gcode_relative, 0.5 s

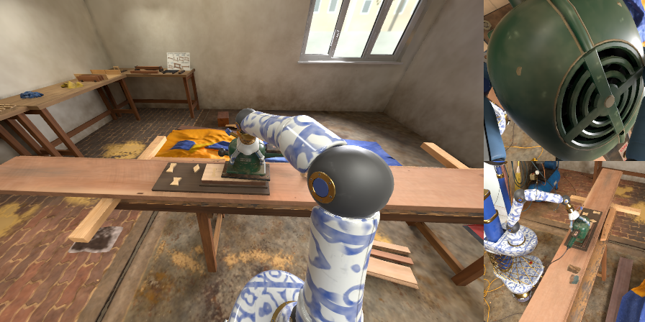R 600 140 228, 49 -3 -87, 41 -88 26, 139, tips 0 -79 146, 72 44 143, -62 33 148. Base. Head 1 39. Camera 26 152 660, 77 2 -63, 2 -100 0

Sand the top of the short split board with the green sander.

G91 G1 X-0.2 Y-16.2 Z-3.5 A0.0 B0.0 C0.0 S124.7
M100 (thumb) -1.0 0.5 -0.5
M100 (index) 0.3 -1.2 -0.7
M100 (middle) -0.2 1.1 0.1
M100 (base) 0.1 0.6 0.2
